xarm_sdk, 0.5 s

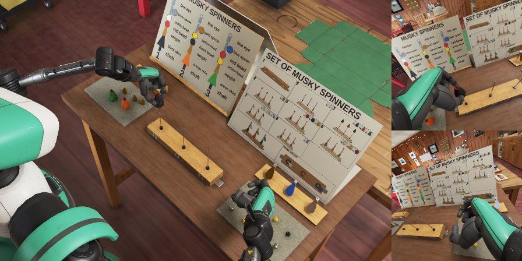R 490 -264 154, 12 81 -58, 99 -15 1, 11, tips 18 28 106, 18 65 107, 6 43 74, -10 40 66, -22 39 60. L 519 123 180, 3 -36 -93, -100 -8 0, 11, tips 16 -30 124, 15 -66 125, 7 -45 63, -10 -43 56, -22 -42 51. Base. Camera -10 -590 1181, 42 43 -80, 72 -69 1
right.set_servo_cartesian([489.9, -264.3, 154.5, 179.2, -54.8, 82.3])
right.set_gripper_position(98)
right.move_thumb(17.5, 28.1, 106.1)
right.move_index(17.5, 65.1, 107.5)
right.move_middle(6.1, 43.4, 74.4)
right.move_ring(-10.0, 40.2, 66.0)
right.move_little(-21.5, 39.1, 59.6)
left.set_servo_cartesian([519.5, 122.6, 180.0, 179.9, -20.9, -85.4])
left.set_gripper_position(96)
left.move_thumb(15.7, -29.7, 124.1)
left.move_index(15.2, -65.7, 124.9)
left.move_middle(6.5, -45.2, 62.6)
left.move_ring(-9.9, -43.2, 55.7)
left.move_little(-21.8, -41.6, 51.1)
base.move(0.0, 0.0, 0.0)

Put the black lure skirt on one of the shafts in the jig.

right.set_servo_cartesian([489.9, -264.2, 154.5, 179.2, -54.8, 82.3])
right.set_gripper_position(96)
right.move_thumb(17.5, 28.0, 106.1)
right.move_index(17.5, 64.3, 107.5)
right.move_middle(6.0, 43.5, 74.6)
right.move_ring(-10.1, 40.5, 66.6)
right.move_little(-20.9, 39.1, 60.3)
left.set_servo_cartesian([519.7, 122.6, 170.9, 179.9, -20.9, -85.4])
left.set_gripper_position(0)
left.move_thumb(15.7, -37.7, 122.1)
left.move_index(16.3, -57.5, 122.9)
left.move_middle(6.5, -44.5, 63.0)
left.move_ring(-10.0, -42.6, 55.8)
left.move_little(-21.5, -41.6, 51.1)
base.move(0.0, 0.1, 0.0)
